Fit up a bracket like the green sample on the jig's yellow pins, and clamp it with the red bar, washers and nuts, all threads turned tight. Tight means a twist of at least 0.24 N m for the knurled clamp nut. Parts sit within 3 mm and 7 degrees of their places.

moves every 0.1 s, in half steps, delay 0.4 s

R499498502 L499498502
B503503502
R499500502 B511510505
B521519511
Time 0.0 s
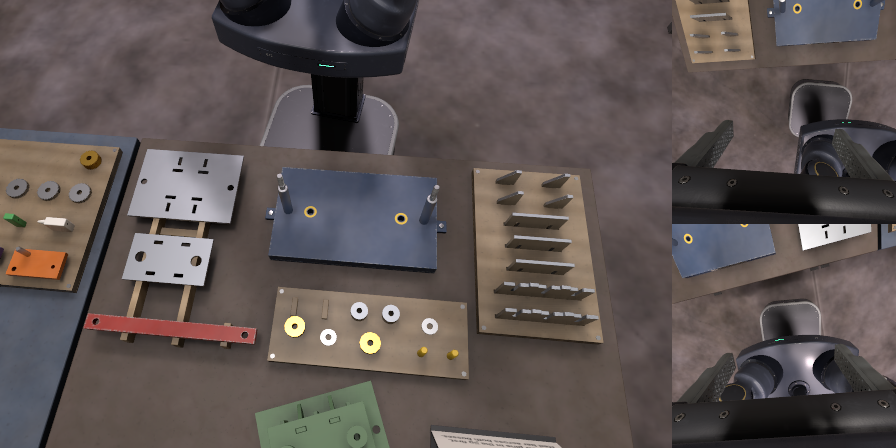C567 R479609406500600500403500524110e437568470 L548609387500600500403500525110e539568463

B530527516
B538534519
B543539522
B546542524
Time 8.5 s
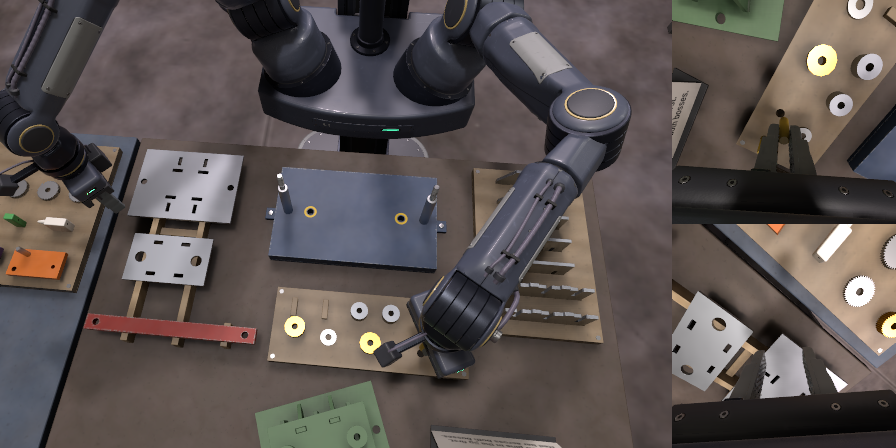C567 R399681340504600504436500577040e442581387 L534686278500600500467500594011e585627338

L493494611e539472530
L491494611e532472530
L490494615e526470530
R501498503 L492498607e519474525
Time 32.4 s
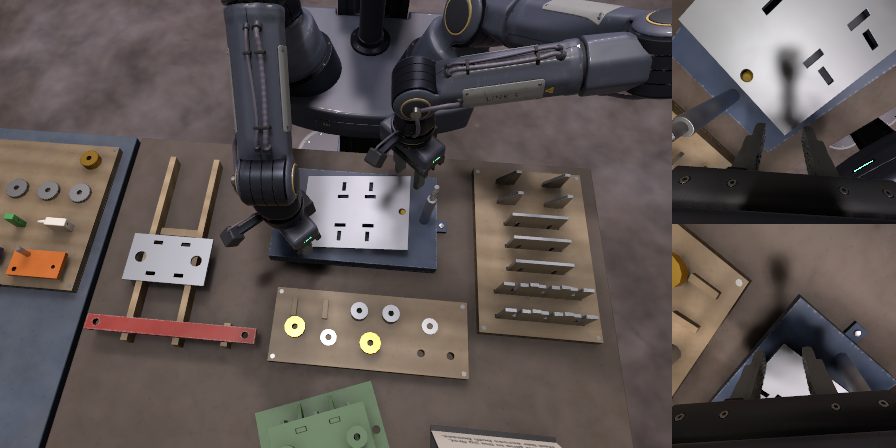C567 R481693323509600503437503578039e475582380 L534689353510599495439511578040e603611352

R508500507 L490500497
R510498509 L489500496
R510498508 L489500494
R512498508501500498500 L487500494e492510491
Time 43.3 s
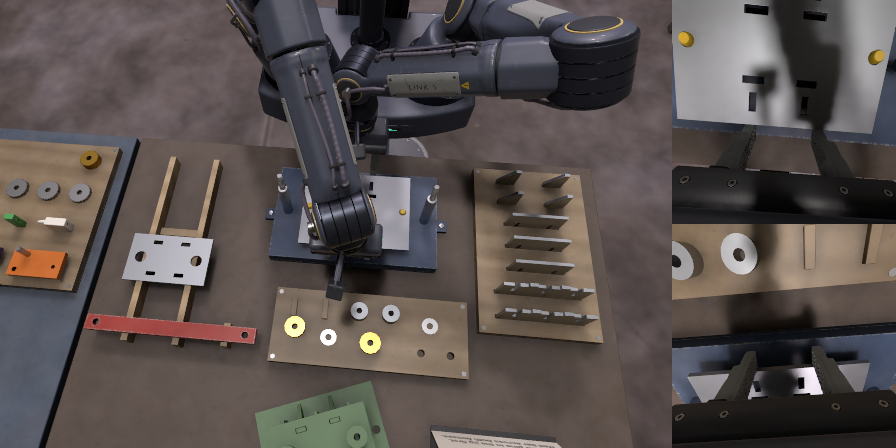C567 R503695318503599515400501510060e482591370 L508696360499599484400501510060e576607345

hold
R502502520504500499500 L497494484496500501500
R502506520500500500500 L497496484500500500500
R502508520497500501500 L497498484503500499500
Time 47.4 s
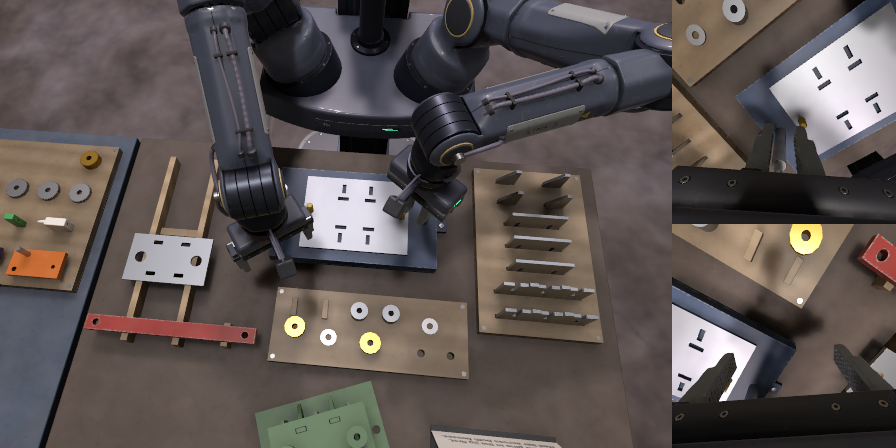C567 R471686316499600503414501448108e459583378 L534677326498600498433500574022e609617352

R428500502498462499500 L581502438499538497500e521524507
R428500502500462500500 L584500443499538497500e517520506
R427500504500462500500 L587500446501538498500e515520505
R427500504498462499500 L587504446500538500500e513520504
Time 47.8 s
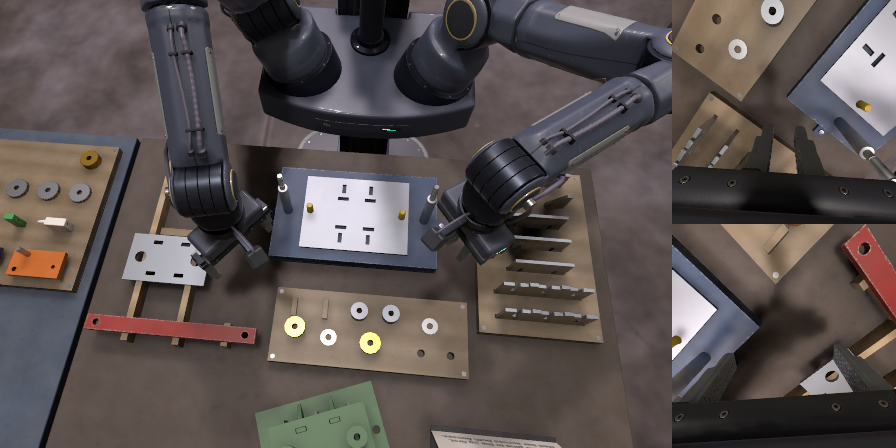C567 R455686317499600502433501426108e450583380 L550678311498600499456500590022e616623355

R428500502498462499500 L583506453498536499500e511518504
R432500501498464499500 L571508464499530497500
R436500502498466499500 L557512473499524497500
R453498503498474499500 L535514482499518497500
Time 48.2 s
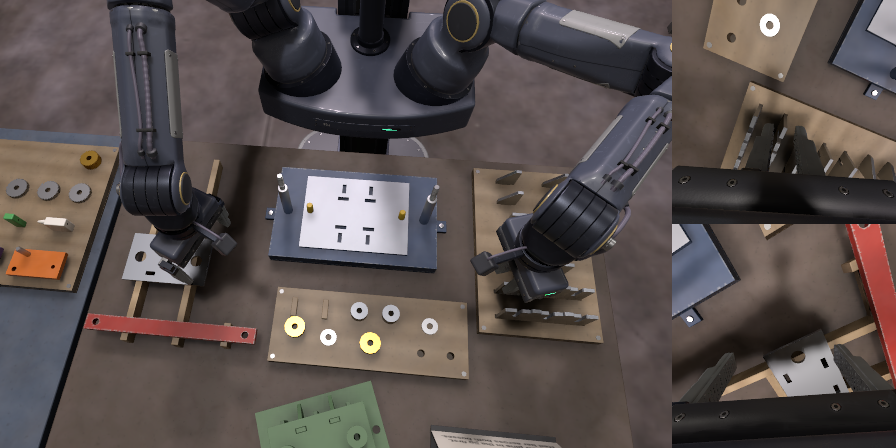C567 R440687317500600502457501410108e441585382 L569678297499600500482500598022e620628356

R468498502500484500500 L520514492501512498500
R487500502500492500500 L507506498
R495500503
L499498502
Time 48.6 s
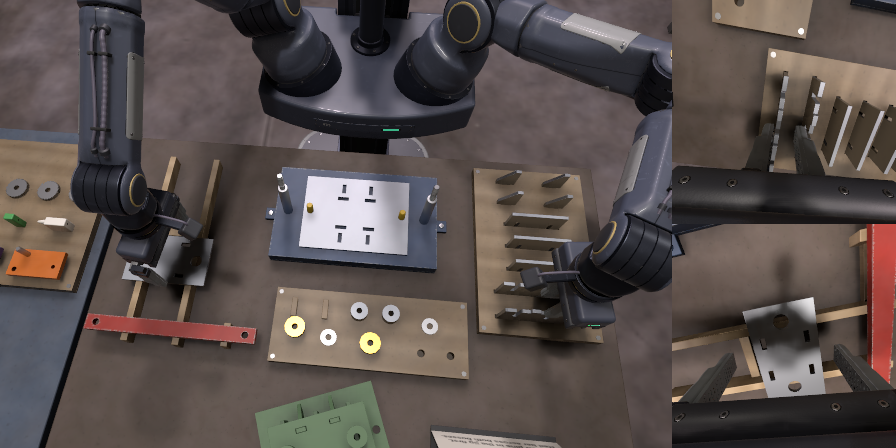C567 R426687317500600500482500402108e434587383 L584680289499600500505500600022e622631357

hold
hold
hold
hold
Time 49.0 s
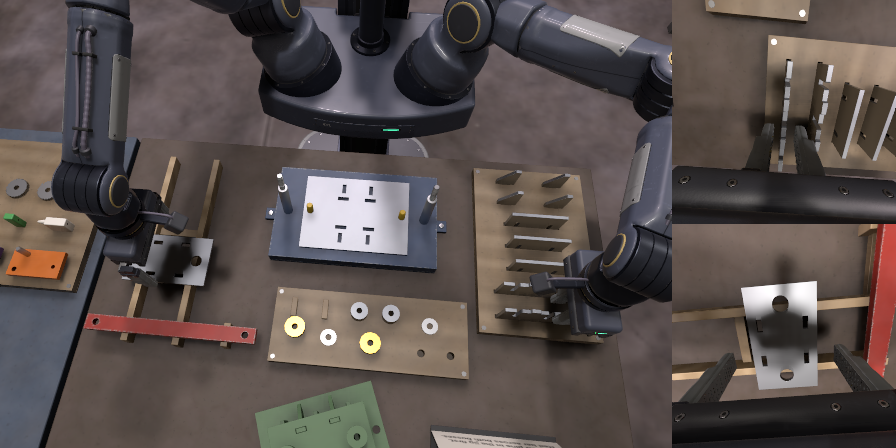C567 R421687317500600500490500400108e432588384 L587682287500600501510499599022e622632357

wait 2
L499510504497500501500
L499524504
L501536503
L502538501e504526495
L501534503e504528495
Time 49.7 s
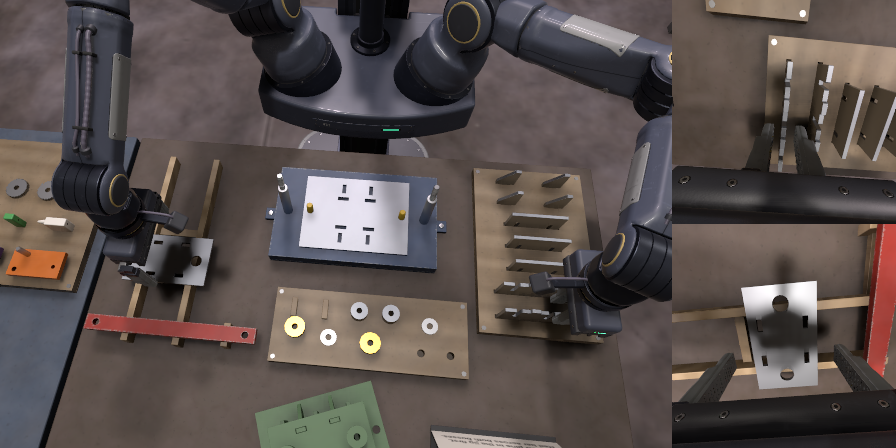C567 R421687317500600500490500400108e432588384 L587683287500600500510500599022e622632357

L499524502
L499512502
hold
hold
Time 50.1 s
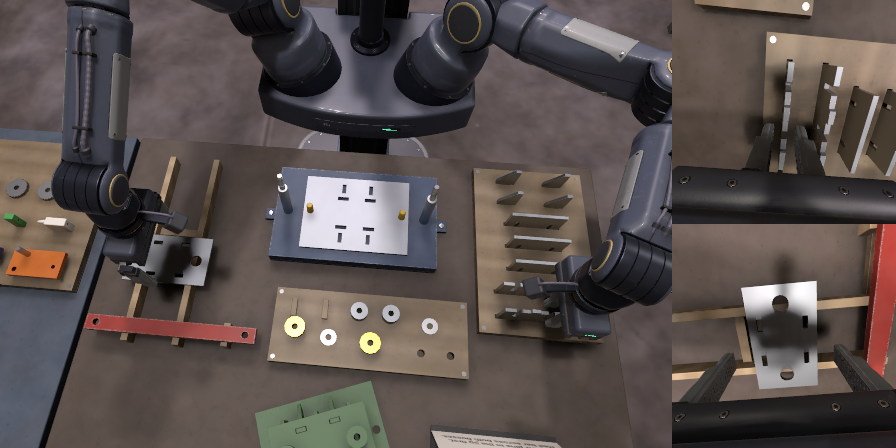C567 R421687317500600500490500400108e432588384 L587690287500600500510500599022e624635357

L499498502500500500478
hold
hold
hold
hold
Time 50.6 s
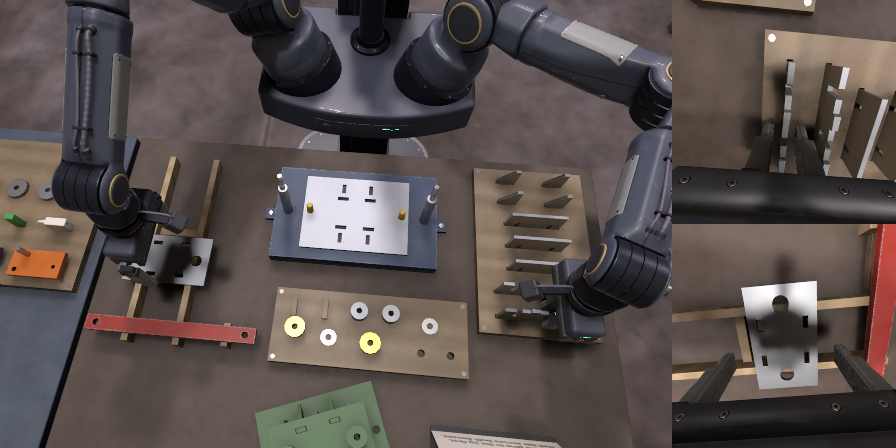C567 R421687317500600500490500400108e432588384 L587693287500600500510501599022e624637357

L499498502
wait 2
L499478502
L499454502
L494426504
L486412510e487464500
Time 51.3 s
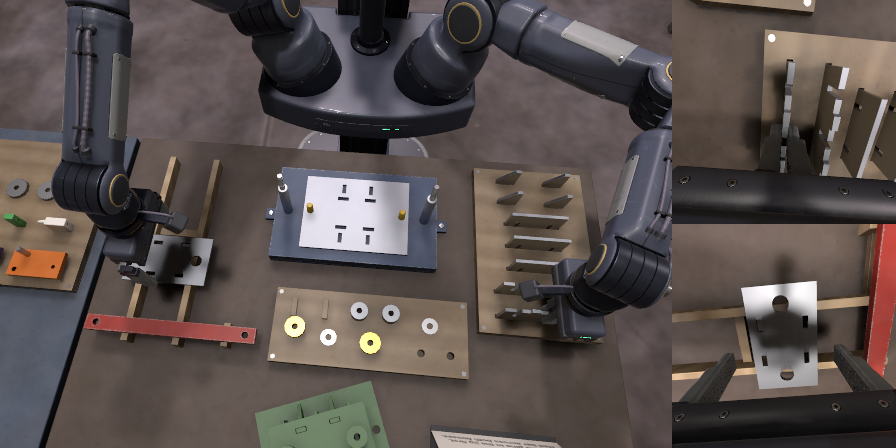C567 R421687317500600500490500400108e432588384 L587693288500600500510500599006e624637357

L469418517e484466497
L451436526
L431458538
L417474548
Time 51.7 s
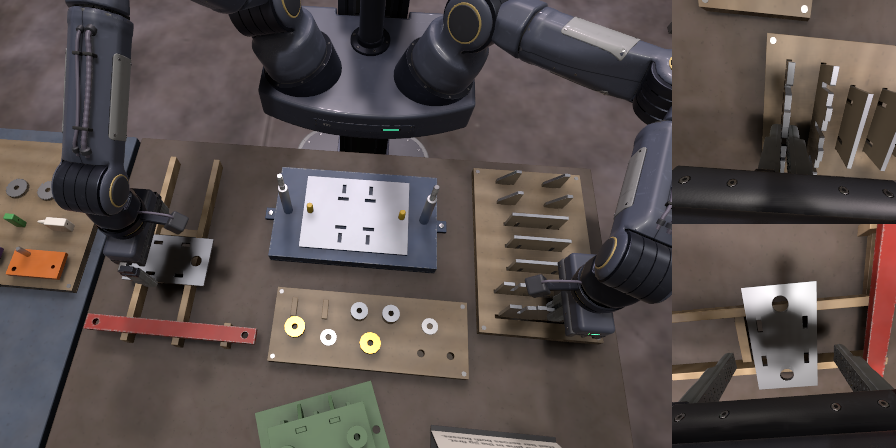C567 R421687317500600500490500400108e432588384 L586682288500600500510500599006e623631357

L407488552e481492487
L405498551e477500480
L405504551e472500476
L407502554e466498474
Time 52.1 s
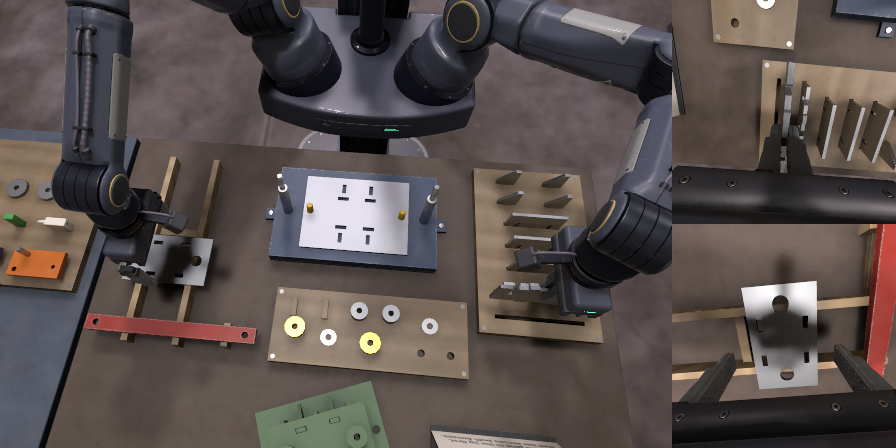C567 R421687317500600500490500400108e432588384 L577672293500600500510500599006e621625357

L404502555
L405502551
L405502551
L407502552e445500467
